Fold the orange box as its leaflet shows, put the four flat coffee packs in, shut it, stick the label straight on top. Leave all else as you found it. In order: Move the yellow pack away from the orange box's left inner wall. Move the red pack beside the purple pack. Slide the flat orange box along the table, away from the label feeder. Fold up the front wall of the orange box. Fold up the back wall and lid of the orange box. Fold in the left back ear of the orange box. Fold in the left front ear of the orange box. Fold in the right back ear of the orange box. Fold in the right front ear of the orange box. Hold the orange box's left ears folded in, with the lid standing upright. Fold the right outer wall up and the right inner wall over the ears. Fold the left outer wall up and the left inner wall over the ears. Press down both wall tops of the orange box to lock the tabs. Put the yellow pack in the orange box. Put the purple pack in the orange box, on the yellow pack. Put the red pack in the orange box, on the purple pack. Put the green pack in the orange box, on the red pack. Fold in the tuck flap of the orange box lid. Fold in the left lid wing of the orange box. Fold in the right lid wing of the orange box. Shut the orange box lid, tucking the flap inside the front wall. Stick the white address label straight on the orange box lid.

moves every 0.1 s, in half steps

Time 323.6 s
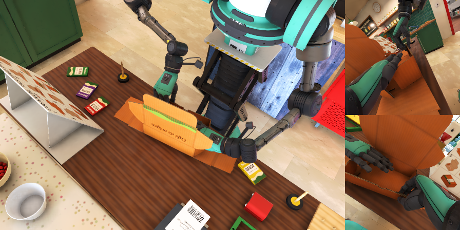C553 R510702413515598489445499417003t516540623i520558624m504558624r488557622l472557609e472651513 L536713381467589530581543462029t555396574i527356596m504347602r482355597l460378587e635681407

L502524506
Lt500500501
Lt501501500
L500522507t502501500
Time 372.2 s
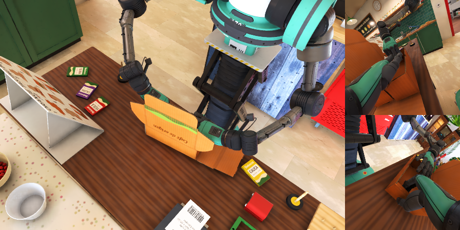C553 R498707405496600496593502464003t517536624i524556624m505553622r490543555l478542551e468642494 L537706385469590531583541463029t554396574i527356596m504347602r482355597l460375583e637681407

R500506503500504497500t504539478i496481491m499487493r500500501 L519450473492494496500t500499501
R494504509502508499500 L525458461488494494500t501500501
R489504516503512498500m499488494 L528466454485492494500
R486504518503514498500 L526468452484490492500t501500500
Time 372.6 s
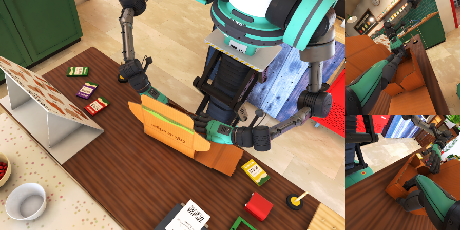C553 R497707407496600496591502458003t518536624i521554624m509554623r490544555l478542551e468641496 L542698377471593521587535464029t555396575i527356596m504347602r482355597l460375583e641678403

R485504519502516499500 L525468453484490492500
R485504519503516500500 L528468454484490492500
R487506515503516500500m496487492l500500499 L522474460485492494500t501500500
R488510514503514498500 L511486479
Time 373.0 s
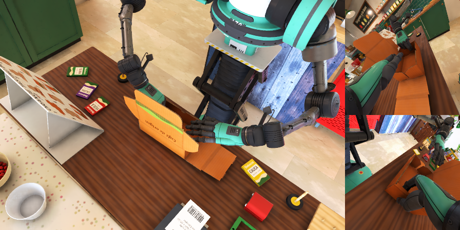C553 R494707409496600497587502450003t517536624i521555624m508554623r490544555l478542551e467641501 L547693369474596510590528466030t556396574i527356596m504347602r482355597l460375583e645675400

R491514512502510499500 L502496493
Lt499500500
Lt498499500
hold
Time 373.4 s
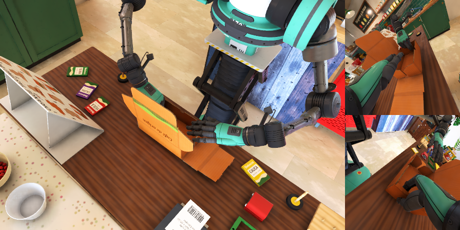C553 R493707410496600497584502446003t517537624i521555624m508554622r490543554l478542550e467640503 L548692368475596509590527466030t557396574i527356596m504347602r482355597l460375583e645674399

Lt499500500
hold
hold
Lt502501501i499501502
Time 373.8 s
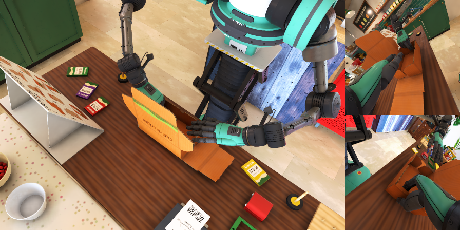C553 R493707410496600497584502446003t517537624i521555624m508554622r490543554l478542550e467640503 L548692368475596509590527466030t556397574i527356596m504347602r482355597l460375583e645674399

Lt517516510i499509510m500505505r500505505
Lt521544528i498518518m501517514r502545523l502519515
Lt503573543i498527521m502533520r505590507l511561518
Lt461589541i498526517m502536517r507593469l518581490
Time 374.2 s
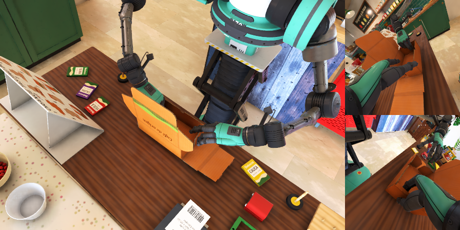C553 R493707410496600497584502446003t517537624i521555624m508554622r490543554l478542550e467640503 L548692368475596509590527466059t573450610i525380617m506372620r486425616l466417604e645674399

Rm497485492 Lt441576523i499520511m501529509r506556449l515562461
Lr503517461l512525463
Lt477521497l505502483
Lt491507498r500501495l502500494
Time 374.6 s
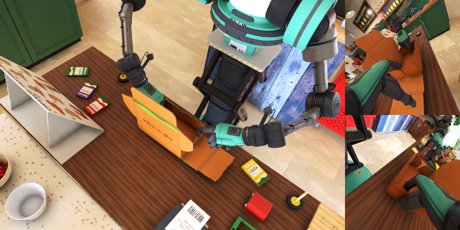C553 R493707410496600497584502446003t517537624i521555624m507554622r490543554l478542550e467640503 L548692368475596509590527466096t518511624i524394624m506393625r490460568l478461563e645674399

L511496491502500503500t496494500i500509501m500506500l501500496
L535488476505500514500t498489501i500514501m500511500l500500497
L558482463509500521500t500488501i500514501m500512500
L566480457511500524500t500493500i500505500m500512500
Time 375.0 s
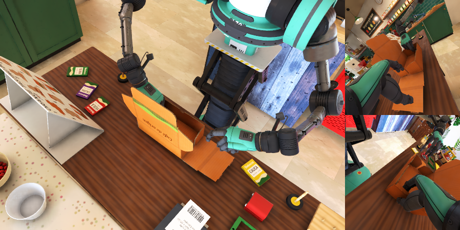C553 R493707410496600497584502446003t517537624i521555624m507554622r490543554l478542550e467640503 L555689363465593513587537468078t515500625i524408625m506405625r490460566l479461560e649674401

R496512505502500499500 L560488457511502524500t500495500i500505500m500505500
R496514505500500497500 L548510458511504527500t500496500m500505500
R495514506499500496500 L529534463511504527500t500491500i499504500m500504500r500500499l500500499
R495514506499502496500 L504558472510504523500t500498500i500501500m500501500
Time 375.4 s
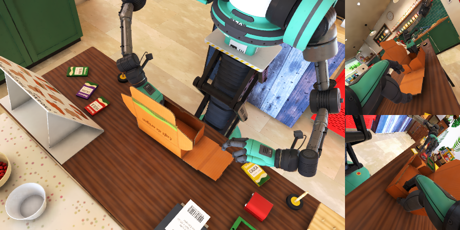C553 R493707410498600496584500446003t517537624i521555624m507554622r490543554l478542550e467641504 L563691356450584519579553469068t515494625i524412625m506411625r490460566l479461560e650675404

R495514506499502496500 L489558483508504517500m500501500
R495514506498500497500 L488536494
R495516506498500497500 Lr500500501l501500501
hold
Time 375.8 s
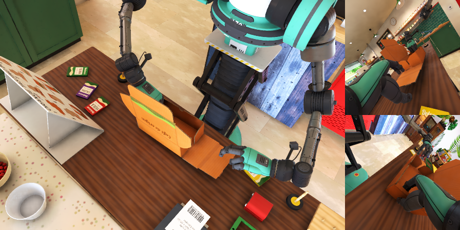C553 R493707411500600493584496446003t517537624i521555624m507554622r490543554l478542550e467641505 L562698354444580523573561470067t515494624i524412625m506412625r490460566l479461559e645677404

hold
hold
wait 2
L498500497
hold
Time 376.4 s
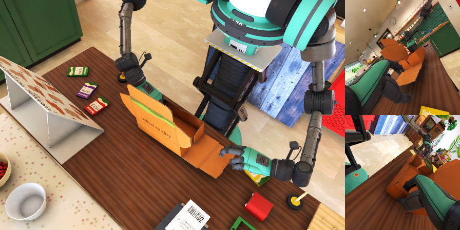C553 R493707411501600493584496446003t517537624i521555624m507554622r490543554l478542550e467641506 L562698354444580523574560470067t515494624i524412625m506412625r490460566l479461560e645677404

hold
hold
L482502506500502500500
L467502513
L458502517501502502500
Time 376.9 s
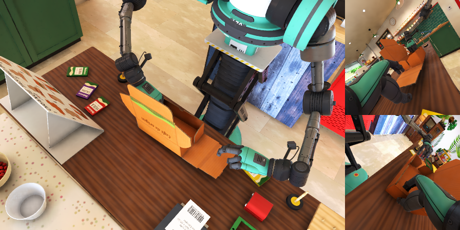C553 R493707411501600493584496446003t517537624i521555624m507554622r490543554l478542550e467641506 L559698355444580524573560469067t515494624i524412625m506412625r490460566l479461560e644677404

L458502517501502502500
L459502519501502502500
R498514504503500500500 L461498518
R501516502510500507500 L467488516
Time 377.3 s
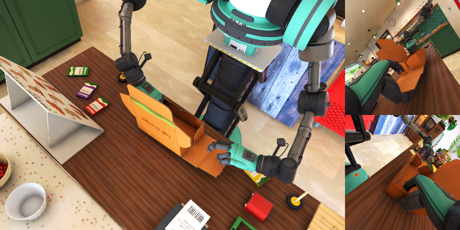C553 R493707411501600493584496446003t517537624i521555624m507554622r490543554l478542550e467641506 L552698358444579525572561468068t515495624i524412625m506412625r490460566l479461560e640679404

R506516498517500515500e497488470 L471476515i500502500m500503500
R508518497520500520500 L475468514498500497500t500492500i500504500m500504500r500499499l500500499
R508518497520500520500 L475468514498500494500t501481499i499509500m500508499r500500497l500500497
R504518499 L470468520496500491500t501469496i499514499m500513498
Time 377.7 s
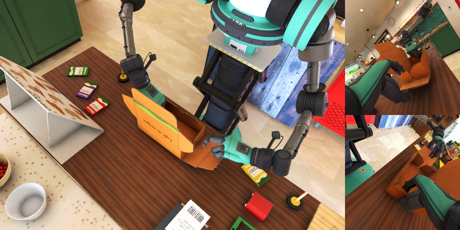C553 R494707410489599504583511446003t517536624i521554624m507553622r490543555l478542550e466639499 L546693362446580524574559468057t516488624i524417625m506416625r490460565l479461559e639679404

R503518500506500505500 L462470526496500488500t502470494i499514499m500513497r500500497l501500497
Ri499483492m498487493 L459472532494500489500t499510501i501497500m500498501r500500502l500500502
L456478534496500491500t498516502i501494501m500495502l500500502
R500516503 L454484535497500492500t498520501i501493501m500494502
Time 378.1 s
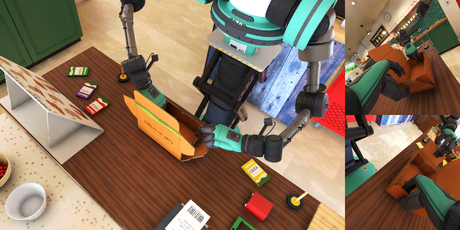C553 R494707410487599506583514446002t517536624i521554624m504552622r490543555l478542550e466638498 L540688367451585521577553466040t516479624i523424625m506423624r490460564l479461558e638678402

L454490535t499511500i500498500r500500502l500500501
L456492534500500497500m500499500r500500501
L459494532t501500500
L472496519t502496500
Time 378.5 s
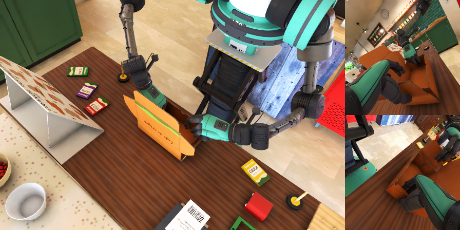C553 R494707410487599506583514446002t517536624i521554624m502552621r490543555l478542550e466638498 L531685375455587520579550465062t513497624i524420625m506420625r490460567l479461559e634679402

L486502508t502493500
Lt502491500
Lt502490500
Lt503489500
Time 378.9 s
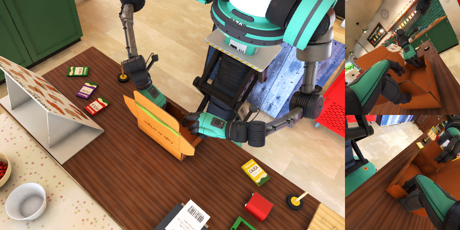C553 R494707410487599506583514446002t517536624i521554624m502552621r490543555l478542550e466638498 L529685376454587520579550465059t514494624i524420625m506420625r490460567l479461559e633679402

Lt503489500
Lt503488500r500500499
Lt502488500
Lt502488500
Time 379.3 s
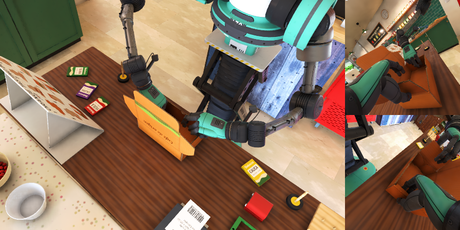C553 R494707410487599506583514446002t517536624i521554624m502552621r490543555l478542550e466638498 L529686376454587520579550465056t515491624i524420625m506420625r490460566l479461559e633679402

L497500500t502487500r499499500
L502500493t502487499
L530504470502502499500t503486499
L559510442500504497500
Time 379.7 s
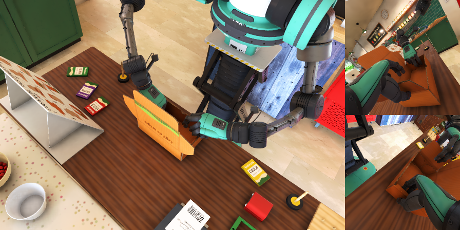C553 R494707410487599506583514446002t517536624i521554624m502552621r490543555l478542550e466638498 L530685375454587520579550465053t515488625i524420625m506420625r490459566l479461559e634679401

L574514428497504490500t502490499
L575510427494502482500r500501500
L573488434493502480500t500499500
L571462445492506483500t498507501
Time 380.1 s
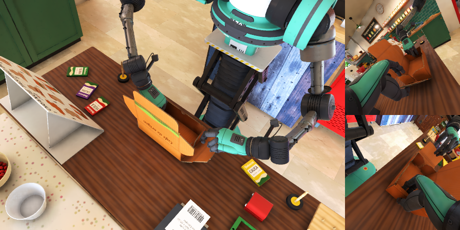C553 R494707410487599506583514446002t517536624i521554624m502552621r490543555l478542550e466638498 L547687361463591517583541461042t517477624i524420625m506420625r490460566l479461560e641674396

L573444467492518486500t498509501
L570444487492526486500
L545464496496520491500t499504500
L516486498
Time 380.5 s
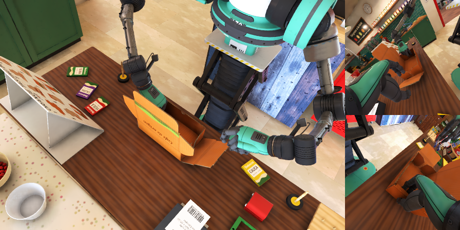C553 R494707410486599506583515446002t517536624i521554624m502552621r490543555l478542550e466638498 L561677356473595516580531449051t515486625i524420625m506420625r490460566l478461560e645666389

hold
hold
hold
L502502496t500499500i500501500m500501500
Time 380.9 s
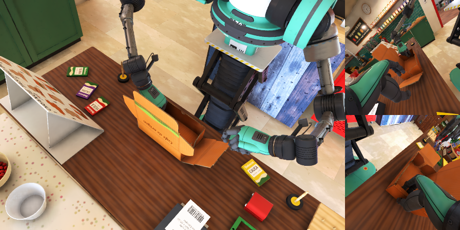C553 R494707410487599506583515446002t517536624i521554624m502552621r490543555l478542550e466638498 L561677357474595517580531448052t515486624i524420625m506420625r490460566l478461560e645666389

L518516481499500496500t500497500
L533532464498502494500t501489499i500505500m500505499r500499498l500500499
L530554464t500497500i500504500m500504500r501500500l501500500
L513568475500504500500t500489498i499506499m500506499r500500499l501500499
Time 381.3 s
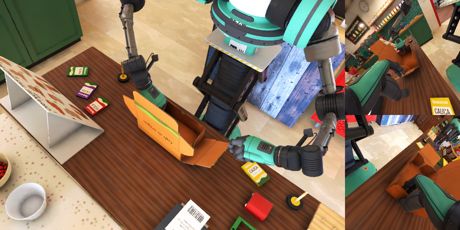C553 R494707410486599506583515446002t517536624i521554624m502552621r490543555l478542550e466638498 L566684351476596516580529447041t516480624i524424625m506424625r490460566l479461559e646665389

L499578488501506502500t499501500i500502500m500501500r500500501l500500501
L488574497502506503500i500499500m500499500
L470548513509502511500t500506501m500497501
L452514529513502520500t500505500i500498500
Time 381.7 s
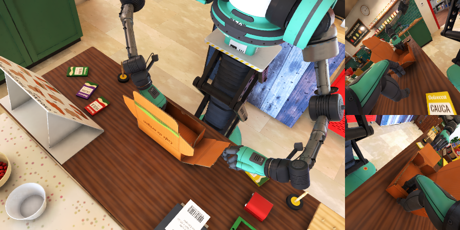C553 R494707410486599506583515446002t517536624i521554624m502552621r490543555l478542550e466638498 L563696352471593521576536446042t515481624i524424625m506424625r490460566l478461560e642669391

L442490537514508522500t500506500i500496500m500496500
L441482535515516519500t500505500i500496500m500496500
L442480537515516519500m500496500
L443484541515510519500m500497500
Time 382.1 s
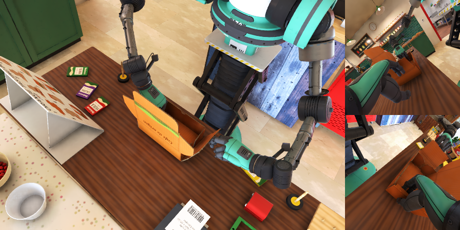C553 R494707410487599506583514446002t517536624i521554624m502552621r490543555l478542550e466638498 L551693360461586533565552444051t515486624i524420625m506420625r490460566l478461560e634672392

L446492544515504516500
L446496544514502515500
L444502545513500513500
L442504547511500511500
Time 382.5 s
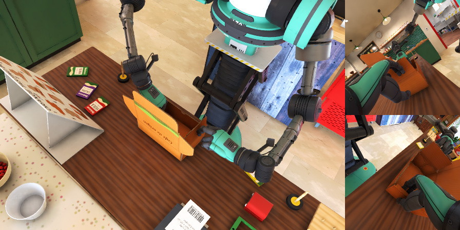C553 R494707410487599506583514446002t517536624i521554624m502552621r490543555l478542550e466638498 L541691368454579541559562448052t515486624i524420625m506419625r490460566l478461560e628676396

L444508548509500508500
L447510546t500498500i500500501m500501500
L462512532490500490500t500495500i500502500m500501500r500500499l501500499
L479512516477500477500t501488499i500506500m500504500r500500498l501500498
